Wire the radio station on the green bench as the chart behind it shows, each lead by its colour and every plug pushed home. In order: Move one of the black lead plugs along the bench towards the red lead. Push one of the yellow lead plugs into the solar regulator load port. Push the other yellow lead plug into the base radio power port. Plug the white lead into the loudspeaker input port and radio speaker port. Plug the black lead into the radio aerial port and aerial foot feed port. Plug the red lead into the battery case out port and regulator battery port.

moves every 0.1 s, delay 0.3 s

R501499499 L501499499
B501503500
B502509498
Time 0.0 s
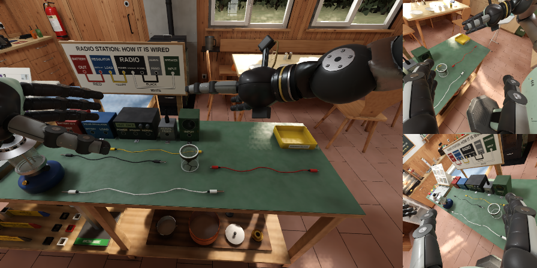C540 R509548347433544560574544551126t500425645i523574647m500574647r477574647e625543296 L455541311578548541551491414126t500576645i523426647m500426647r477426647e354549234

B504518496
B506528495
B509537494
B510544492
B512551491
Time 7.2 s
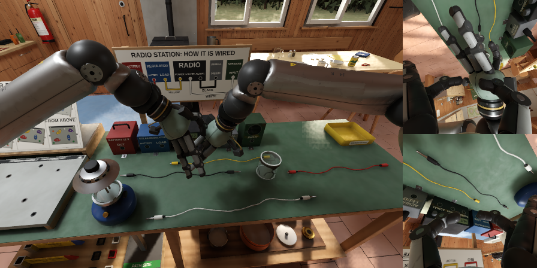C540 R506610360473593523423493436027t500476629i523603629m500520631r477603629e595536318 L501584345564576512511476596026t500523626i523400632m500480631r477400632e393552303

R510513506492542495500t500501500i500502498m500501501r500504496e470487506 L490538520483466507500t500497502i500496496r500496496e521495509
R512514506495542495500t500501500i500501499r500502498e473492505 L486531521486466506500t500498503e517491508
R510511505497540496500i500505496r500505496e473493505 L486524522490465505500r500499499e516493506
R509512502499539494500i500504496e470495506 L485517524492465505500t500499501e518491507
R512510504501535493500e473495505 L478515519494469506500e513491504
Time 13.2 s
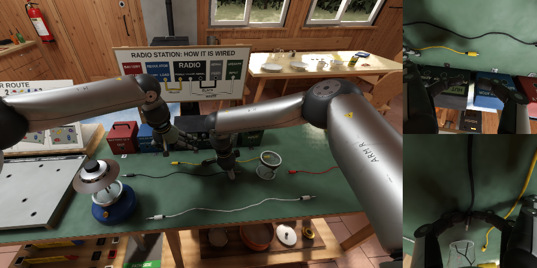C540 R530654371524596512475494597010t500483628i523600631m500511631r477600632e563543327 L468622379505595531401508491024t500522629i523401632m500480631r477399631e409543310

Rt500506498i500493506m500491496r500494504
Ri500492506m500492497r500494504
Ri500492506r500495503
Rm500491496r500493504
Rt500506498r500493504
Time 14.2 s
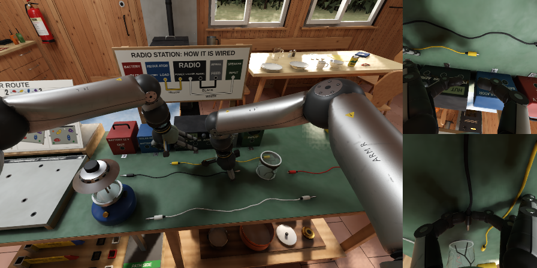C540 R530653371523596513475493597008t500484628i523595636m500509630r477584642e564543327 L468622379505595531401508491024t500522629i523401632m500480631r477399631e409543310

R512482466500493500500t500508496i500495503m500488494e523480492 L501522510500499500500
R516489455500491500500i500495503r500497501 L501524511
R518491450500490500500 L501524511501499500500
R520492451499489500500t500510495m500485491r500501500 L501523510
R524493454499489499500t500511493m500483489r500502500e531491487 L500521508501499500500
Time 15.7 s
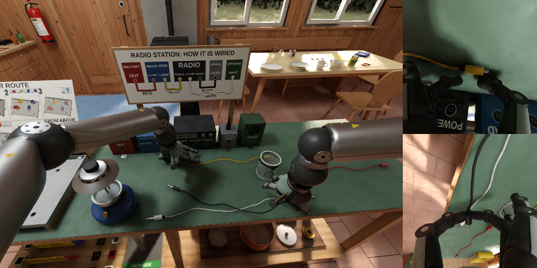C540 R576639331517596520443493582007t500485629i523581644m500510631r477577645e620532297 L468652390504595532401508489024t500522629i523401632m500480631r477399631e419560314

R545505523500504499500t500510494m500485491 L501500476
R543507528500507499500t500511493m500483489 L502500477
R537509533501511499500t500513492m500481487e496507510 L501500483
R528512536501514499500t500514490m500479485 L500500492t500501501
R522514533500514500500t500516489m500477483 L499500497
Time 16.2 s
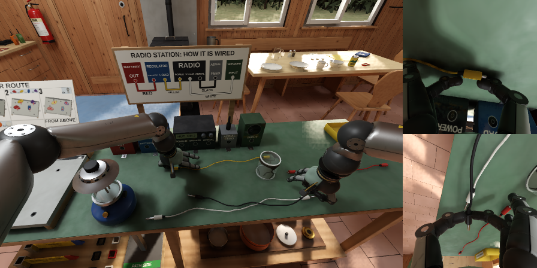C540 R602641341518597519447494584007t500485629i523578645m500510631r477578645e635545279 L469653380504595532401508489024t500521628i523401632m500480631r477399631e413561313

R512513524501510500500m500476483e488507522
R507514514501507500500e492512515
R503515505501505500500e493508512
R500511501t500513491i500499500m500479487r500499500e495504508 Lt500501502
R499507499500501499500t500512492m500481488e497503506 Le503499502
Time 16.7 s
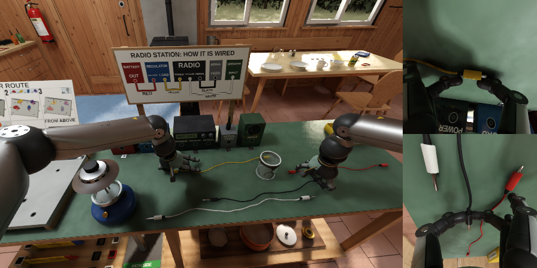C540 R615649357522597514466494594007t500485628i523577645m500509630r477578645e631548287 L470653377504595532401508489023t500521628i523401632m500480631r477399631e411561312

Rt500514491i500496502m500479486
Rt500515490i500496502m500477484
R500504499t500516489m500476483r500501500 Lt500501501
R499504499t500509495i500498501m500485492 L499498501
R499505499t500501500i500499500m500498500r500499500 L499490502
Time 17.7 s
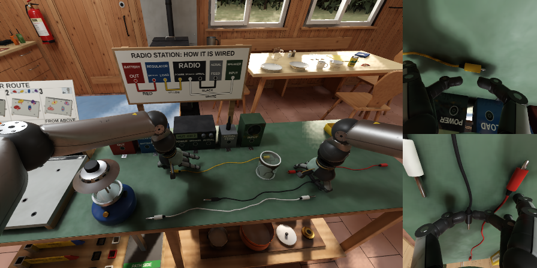C540 R616653359521596517470490595010t500484629i523584641m500511632r477576646e631551289 L469648378503595532401508487025t500522630i523401632m500480631r477399631e411558312

Rt500492500i500502499m500510499r500512494 L501498499500483500500
R499499499i500511494r500517491 L500499498500483499500e514497504
R499491498t500497500i500512493m500506500r500515492 L500500497499482499500e516492505
R498478499t500501500i500509494r500513491e495496508 L500499497499482500500e518491504
R498464499i500507494r500511492e499488499 L501498497499483500500e519492505
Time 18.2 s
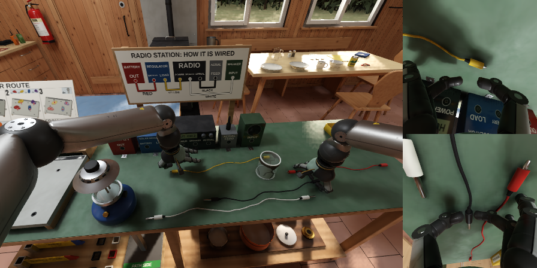C540 R616653359522596516470491595020t500479629i523588639m500517630r477582643e631551289 L470645377495595531409508460024t500522629i523401632m500480631r477399630e416557314

R499457497i500504496r500509493e500484496 L500499496499483500500e519491505
R499453498 L500500496500482500500e520492503
R494454499r500502498 L501499497500482500500e521494503
R484459499499498500500 L501500497499483499500e519494502
R472466500499496500500i500502498e490480510 L500500497499483499500e518495501
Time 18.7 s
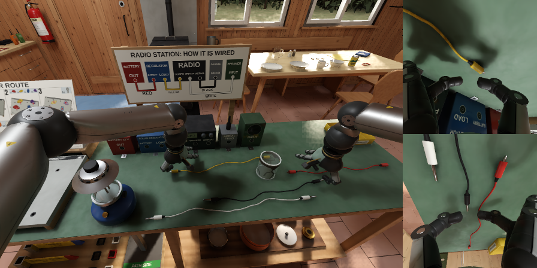C540 R616637359523596514470493595025t500478628i523601631m500520630r477601630e631546287 L470645375486596526427508432024t500522629i523401632m500480631r477399630e424552315

R460479499500494500500r500502498e485476515 L499501497499482500500e521497501
R452488500500492499500e481476519 L500500497500482500500e521497501
R449494499500492500500i500503498r500504497e477479522 L500500497500482500500e520497500
R449496499500492500500e474479522 L500500497499482500500e520498500
R449496499500492500500i500504496r500502498e473483522 L501500496499483499500e519499501
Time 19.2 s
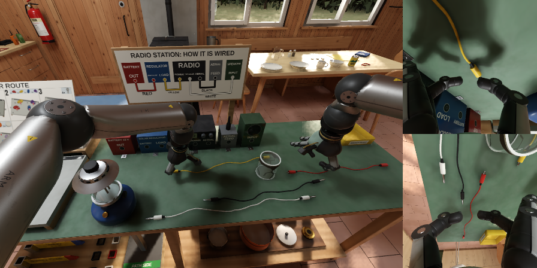C540 R602620359522596516463493593024t500478629i523598633m500520630r477600632e628536288 L471646374479596519455507411024t500522629i523401632m500480631r477399630e433549316

R450496499500492501500i500503497e474489522 L500500497500485499500e516500500
R449496499499492501500e470487522 L499499498500488500500
R451496500500492500500e466482520 L500499498500492500500
R453496499500493500500e468486518
R458496499500494501500e472492516
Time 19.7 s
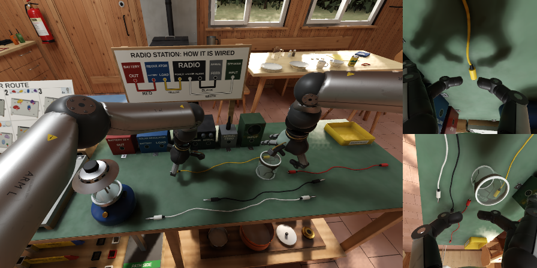C540 R574618359519596519449493586024t500478629i523601630m500520630r477603629e615526299 L471646373475596511485507401024t500522629i523401632m500480631r477399630e442547316

R469497499500495501500
R482498499500497500500
hold
R498499499
hold
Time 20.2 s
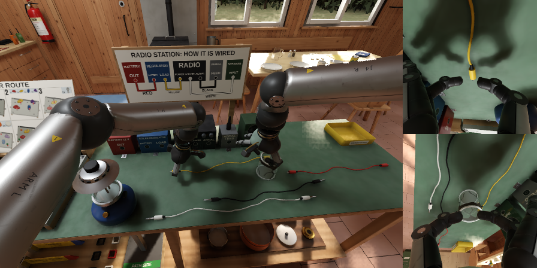C540 R554617359517596521440494579024t500478629i523602629m500520630r477603629e600519308 L472646373475596509490507401024t500522629i523401632m500480631r477399630e444547316

hold
hold
hold
L498499498
hold
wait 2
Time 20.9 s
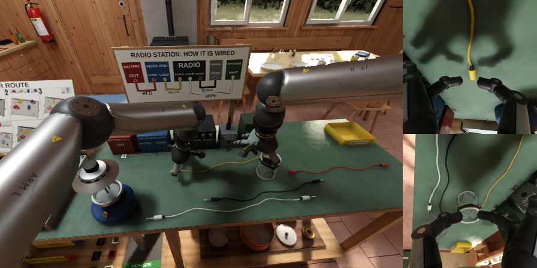C540 R552617359517596521439494579024t500478629i523602629m500520630r477603629e598519309 L472646373475596509490507401024t500522629i523401632m500480631r477399630e444547316

L498505498
L498510498
L498512498499499500500
L499511499
L499510499
L499508498
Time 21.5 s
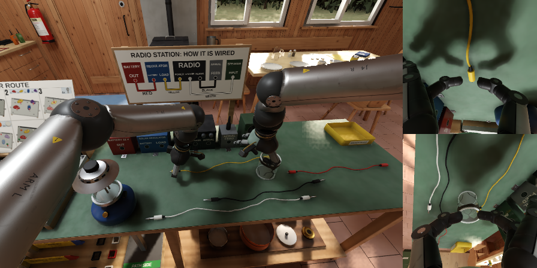C540 R552617359517596521439494579024t500478629i523602629m500520630r477603629e598519309 L471648373475596509490507401024t500522629i523401632m500480631r477399630e444549317

L499505498
Li500498498
Li500497498
hold
Li500497497
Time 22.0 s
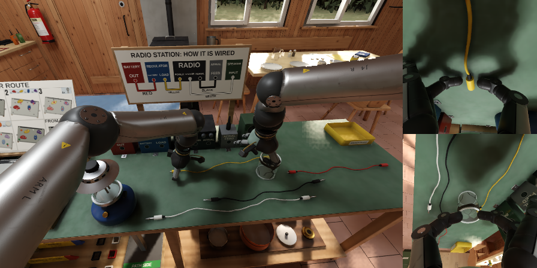C540 R553617359517596521439494579024t500478629i523602629m500520630r477603629e598519309 L471653373475596508490506401024t500521628i523400632m500480631r477399630e445552317

hold
Lt500499501m500502500r500499499
L501501499t500496501m500505500
L502501499
Lm500505500r500498498
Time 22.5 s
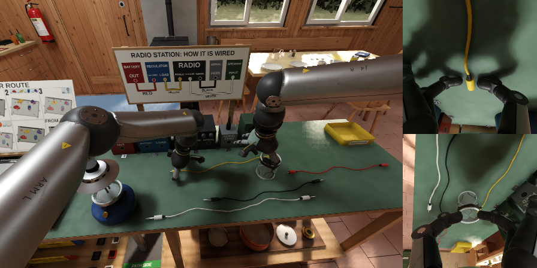C540 R553617359517596521439494579024t500478629i523602629m500520630r477603629e598519309 L471653373475596508490506401024t500521628i523398629m500480631r477399630e445553317

Lt500497501m500505500
Lm500505500
Lt500497501m500505500
Lt500500501m500501500
Lt500500499i500501501m500503498r500498498
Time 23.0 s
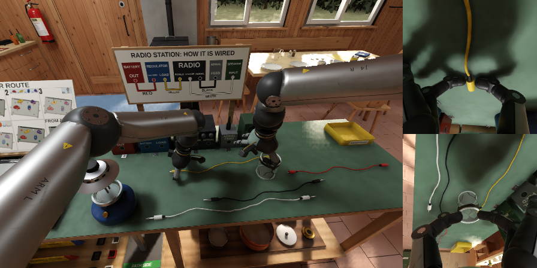C540 R553617359517596521439494579024t500478629i523602629m500520630r477603629e598519309 L472653373475596508490506401013t500517628i523397629m500487631r477400631e446553317

Lt500497498i500505505m500507495r500501501
Lt500495497i500506505m500510494r500505504
Lt500495498i500506505m500509495r500507505
Lt500494498i500506505r500507505
Li500506505m500508496r500507505
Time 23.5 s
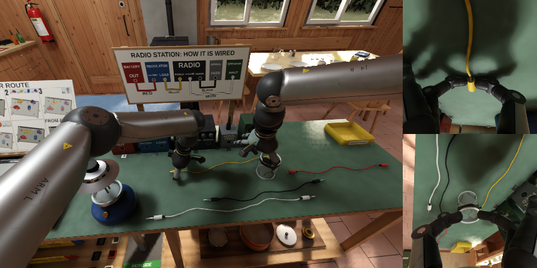C540 R553617359517596521439494579024t500478629i523602629m500520630r477603629e598519309 L472653373475596508490506401010t500517627i523399631m500489630r477401632e446553317

Li500506505r500507504
Li500506505m500509496r500507504
Li500506505r500506504
L499501498i500508506r500507504
hold
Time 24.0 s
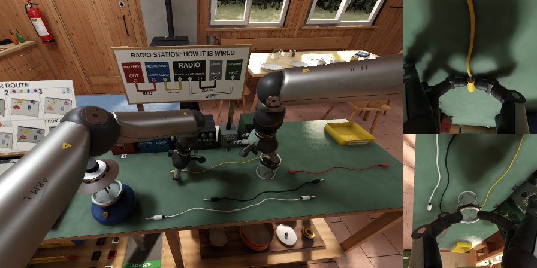C540 R552617359517596521439494579024t500478629i523602629m500520630r477603629e598519309 L472653373475596509490507401008t500516628i523401633m500490630r477412640e445553317

L499500498t500493497i500508506m500511494r500501500
R497500501 L498494498t500488494i500507505m500519488r500500499
R495501503 L498487496t500485491m500523483r500501500
R495501504 L498480491500502500500i500506504r500503501e494482499
R495501504500501500500 L498476484500504500500t500487493i500507504m500519488r500504502e490473498
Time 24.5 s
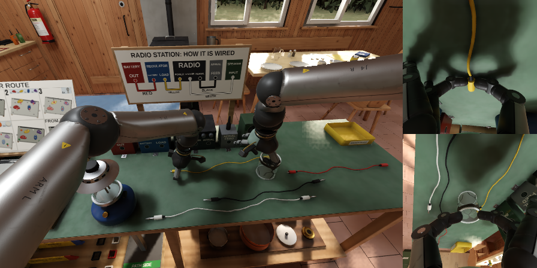C540 R552617359517596521439494579024t500478629i523602629m500520630r477603629e598519309 L472652373475596509491507401008t500516628i523403634m500490630r477418644e445552317

R495500503 L498476471500506500500t500490495i500507504m500514492r500506503e482472497
R494501503 L497479460499508500500t500492496i500507504m500511494e475474495
R492502506501501500500 L496480455499510500500t500491495i500506503m500513493r500502501e478469492
R490503509 L496478454500510500500t500489494i500505502m500515491r500499500e480468490
R490503510500501500500 L495475457499510500500t500488493m500518489e480473490
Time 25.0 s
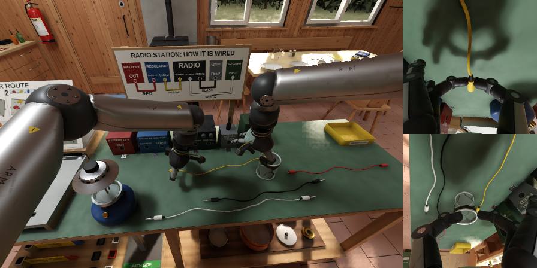C540 R550618362517596520440494580024t500478629i523602629m500520630r477603629e595520311 L471642363476596511483507402007t500515628i523414641m500491630r477423645e439541316

R490504510500502500500 L494472462499510500500t500486492i500504501m500520487r500499499e483470487
R490503511 L493469472499509500500t500485491m500522485e488466484
R491504510500501500500 L491469480499508500500t500484489m500524483e487470484
R492507509500501500500 L491467486499508500500
R492510507 L490466491499508500500t500485490i500500501m500522485
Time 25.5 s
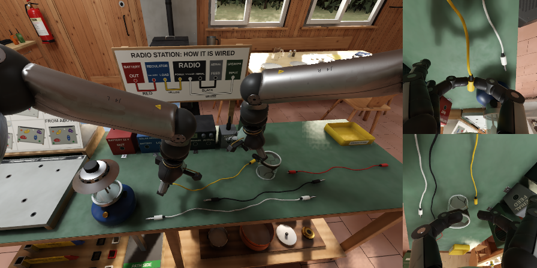C540 R545620368517596520442494581024t500478629i523602629m500520630r477603629e589521315 L470629341478596516464507407007t500515628i523422644m500491630r477423646e427524310

R493511506501501500500 L489466495500507500500t500488492i500501501m500519488
R493511507 L489465496500507500500t500488493m500518489r500501501
R493511507500501500500 L490466496499507500500t500492495i500502501m500512493r500502501
R493512506500501500500 L490465496500507500500i500501500m500511494r500501501
R496512503 L489466497500507501500
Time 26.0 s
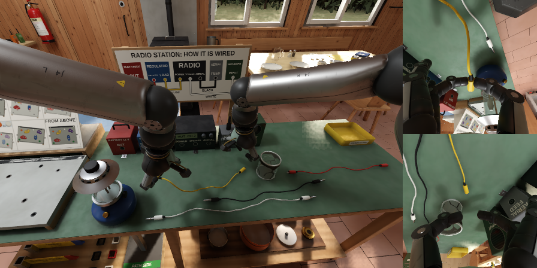C540 R541626373518596520444494582024t500478629i523602629m500520630r477603629e583525319 L464610336481596519451507413007t500515628i523423645m500491630r477423645e418510300

R499513500 L489469500500508501500i500499500m500512494r500499500
R500514499 L492488508500511500500
R500515499 L494508516500514500500
R500515500 L496521521499514500500
R500515500e495507503 L497526522500514500500
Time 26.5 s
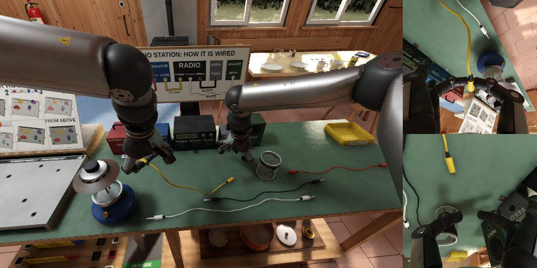C540 R539633375518596519445494583024t500478629i523602629m500520630r477603629e579530322 L459593336484596521438507422007t500515628i523423646m500490631r477423646e409502290

R500511499 L498527521501514500500i500500499m500514493r500499499
R500506498 L498526520501513500500t500490494m500516491
R500505498 L498525519500512500500t500488492m500518488
R500505499 L498525518500512500500t500487491m500521486
R500506499 L499520515501509500500t500485490i500499500m500522484e501512508
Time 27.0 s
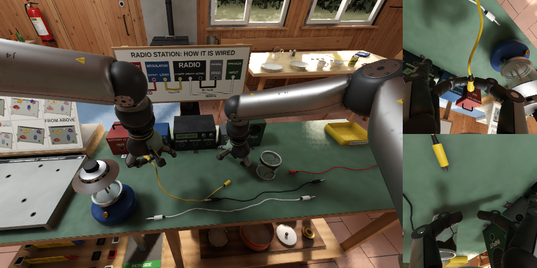C540 R539640375518596519444494583024t500478629i523602629m500520630r477603629e577533323 L457606347490596524419506441007t500515629i523423646m500490631r477423646e406509294

R500506499 L499513510501506499500t500486491m500521486r500501500e501507505
L500505504500504499500t500487492i500501501m500519488r500501501
Lt500491494i500503501m500514492r500503501
R500499498 L500499499501500500500t500492495i500502501m500511494r500501501
hold
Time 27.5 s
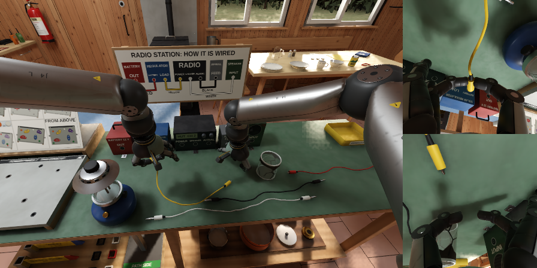C540 R539644375518596519444494583024t500478629i523602629m500520630r477603629e577536323 L456617356494597525410506456007t500515628i523422645m500490630r477423645e406516299

Li500499500r500499500
hold
hold
hold
hold
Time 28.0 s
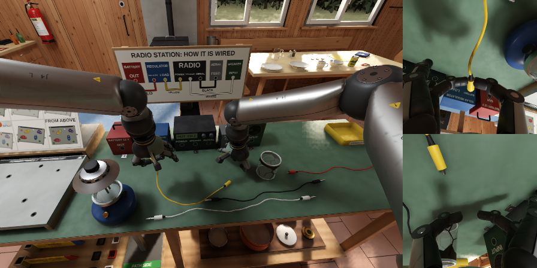C540 R539644375518596520444494583024t500478629i523602629m500520630r477603629e577536324 L456617357494596526410507457007t500515629i523424646m500490631r477423646e405516299

L501499498
hold
L501499499
hold
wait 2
R495500493500498500500
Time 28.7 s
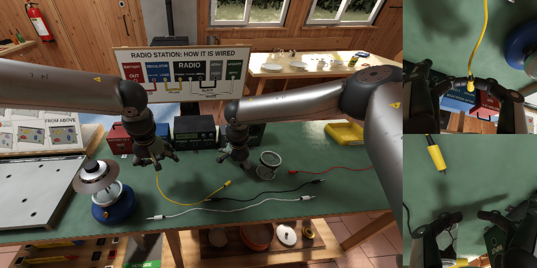C540 R539644375518596520444494583024t500478629i523602629m500520630r477603629e577536324 L456617356494596526410507457007t500515629i523423646m500490631r477423646e406516299

R490501485500494500500
R484502477500490500500e504505500
R479502470500487500500e504509501
R477503467500485500500e500505501
R477503468500486500500
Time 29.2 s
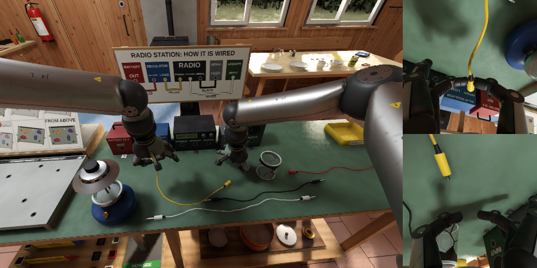C540 R537645372517596520441494580024t500478629i523602629m500520630r477603629e577536323 L457617356494596526410507457007t500515629i523423646m500490631r477423646e406516299

R482503475500489500500
R488502482500492500500
R494501491500496500500
hold
R500499499
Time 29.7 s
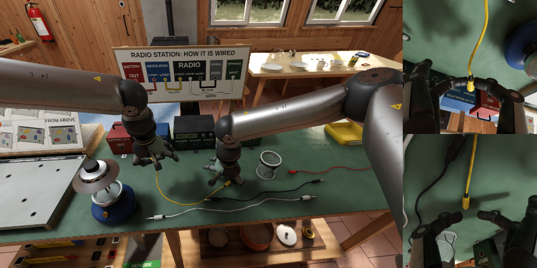C540 R525646357512596524423493563024t500478629i523602629m500520630r477603629e577537324 L457617356494596526410507457007t500515629i523423646m500490631r477423646e406516299

hold
hold
R502504500500501500500
R503510501500502500500
R502513500500502500500
R501512499
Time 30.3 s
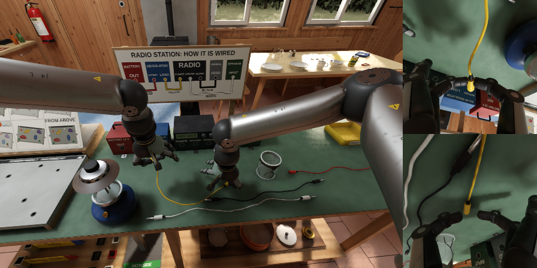C540 R524646355511596525421493561024t500478629i523602629m500520630r477603629e577537324 L457617356494596526410507457007t500515629i523423646m500490631r477423646e406516299

R501511499
R500509499
R500505499
hold
hold
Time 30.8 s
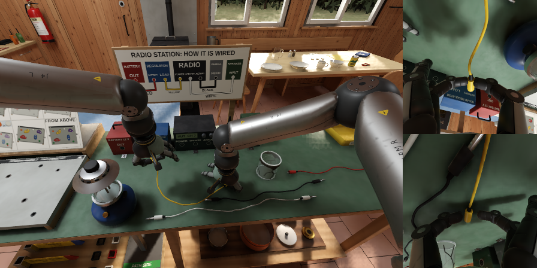C540 R525653355511596524422494562024t500478629i523602629m500520630r477603629e576542325 L457617356494596526410507457007t500515629i523423646m500490631r477423646e406516299

R498501498t500500501m500499500
R497501497t500504501m500495500
hold
Rm500495500
Rt500502501m500495500
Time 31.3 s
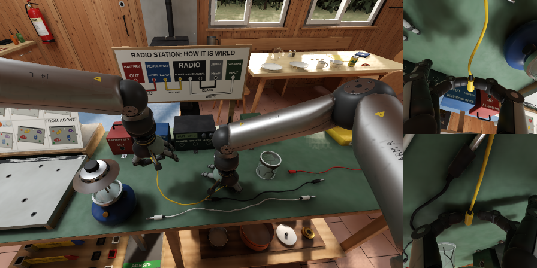C540 R525654355512596524422494562024t500479628i523602629m500520630r477603629e575543326 L456617357494596526410507457007t500515629i523423646m500490631r477423646e406516299

R499501499t500502501m500495500
Rt500502501m500495500
Rt500503501m500495500
Rt500499501m500498499
Rt500502499i500496503m500495496r500496504
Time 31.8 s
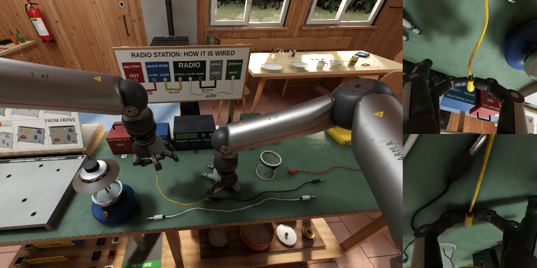C540 R524654355512596524422494562013t500483628i523602629m500513630r477603629e575543326 L457617357494596526410507457007t500515629i523423646m500490631r477423646e406516299

Rt500504498i500494505m500491494r500494505
Rt500505498i500494505r500494505
Rt500506498i500494505r500494505
Ri500494505r500494505
Ri500494505r500494505
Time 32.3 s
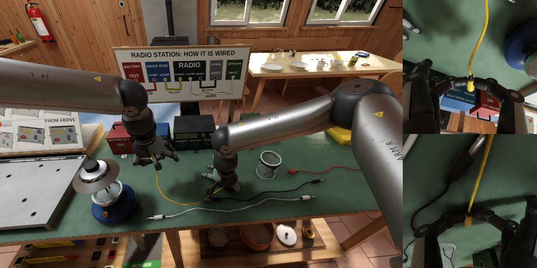C540 R524654355512596524422494562010t500483627i523599632m500511629r477600631e575543326 L457617357494596526410507457007t500515629i523423646m500490631r477423646e406516299

Ri500494505m500492496r500494504
Ri500494505m500492497r500496503
R500500499t500507497m500489495 L500500500
R500493499t500512494i500494505m500482489r500498501e497494500 L499504503500503499500
R501484498t500515491i500494505m500477484r500499500e499487498 L499509508499507498500
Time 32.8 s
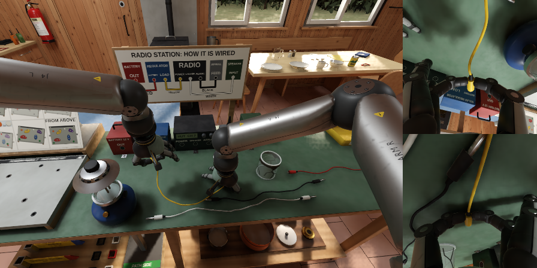C540 R524654355511596524422493562009t500484628i523597634m500510629r477591638e576543326 L457617357494596526410507457007t500515629i523423646m500490631r477423646e406516299

R499475499t500514492i500495503m500479486 L498515513499511497500
R498470499500499500500t500511494i500497502m500484491r500496502 L498520518499514496500
R498472500500493500500t500508496i500496502m500489495r500493504 L497521521500516496500
R497479500501487500500i500495503 L497522521500516495500
R497482500502484500500i500496502r500495503 L498521521499516495500i500499499m500511495r500499499
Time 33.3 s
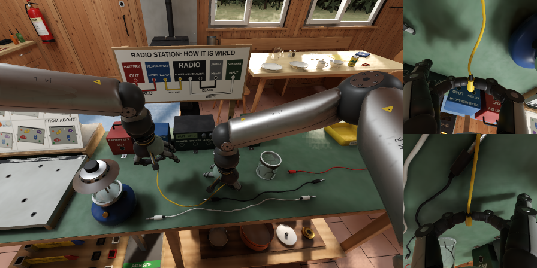C540 R524648354511596524422493562007t500485628i523590639m500509629r477588640e576538324 L456621360499597525406508466007t500515629i523423646m500490631r477423646e404519300

R496482500502483499500i500496502 L498520520499516496500t500491494m500513494e499526509
R496481501502483500500t500509495m500487492 L498518519500511497500t500492494m500511494
R496481501502483500500t500508496i500497501m500488494e509488493 L497517519500505498500t500491494m500513493
R496481501502483500500t500510495i500497501m500486492r500500499e509488493 L499515520t500492495m500512494
R496482501502484500500t500509495i500497501m500487492e510491493 L499514520
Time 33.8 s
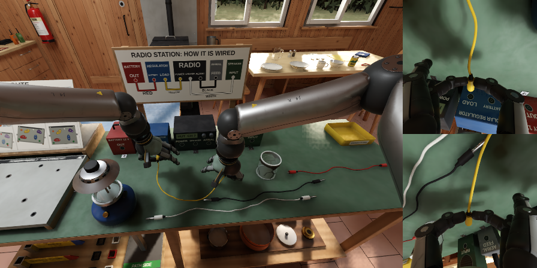C540 R522636355505596528410492542008t500484628i523584643m500510631r477581644e581530321 L455633372515597521401516495007t500515629i523423645m500490631r477423645e402531304

R496482501502484500500t500510495i500496502m500486492r500499500e510492493 L499512517e513518509
R496482501501483500500t500509495m500487493r500497501 L499508513e508519507
R495481501502483500500 L500504506
R495482500502484500500t500510494i500499500m500485491
R497484500501487500500t500508495i500499500m500488493
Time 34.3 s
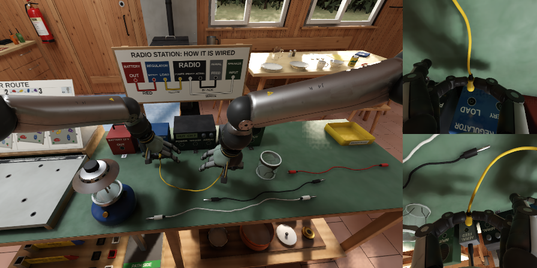C540 R519626356495595532401491511008t500485628i523580644m500510631r477580644e587524317 L454642384517596520402518500007t500515628i523422645m500490631r477422645e407540309

R498488500501490500500
R499494500501494500500
Ri500501500
hold
hold
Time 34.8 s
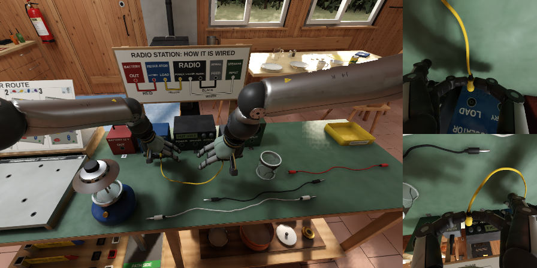C540 R517617357486594532402491484008t500485628i523577645m500510631r477577645e592521313 L454643385517596520402518500007t500515628i523422645m500490631r477422645e408543310

hold
L499498504
L498498509500501500500
L497498511500502500500
L497499511500502500500
L497499511500502500500
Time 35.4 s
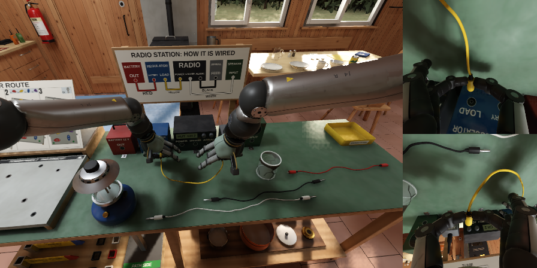C540 R517617357486594532402491482008t500485628i523578645m500510631r477577645e592521313 L454643386517596520402518500007t500515628i523422645m500490631r477422645e409543310

L498498510
L499498507501501501500
L499498504
L500499503
L499499503
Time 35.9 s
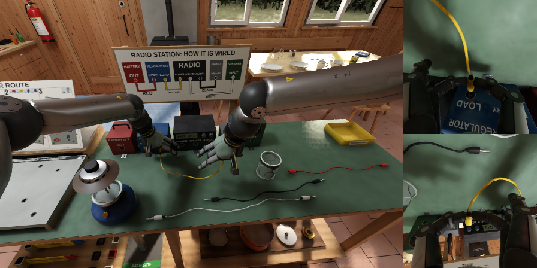C540 R517617357486594532402491482008t500485628i523578645m500510631r477577645e592521313 L452643393518596519402518503007t500515628i523422645m500490631r477422645e414545312

L500499502500501500500
L500498502500503500500
L500498503500503500500t500490494m500515491
L501499505501503500500t500489493m500517489
L501499506501503500500t500487492m500520487
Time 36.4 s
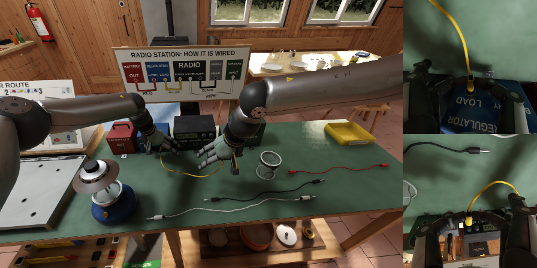C540 R517617357486594532402491482008t500485628i523578645m500510631r477577645e592521313 L452642395518597519402517504007t500515628i523422645m500490631r477422645e416545313

L501498506501503500500t500486491m500521486e509509503
L501497508t500484489m500523484
L501497510m500524483
Lt500484490m500525482
Rm500489494
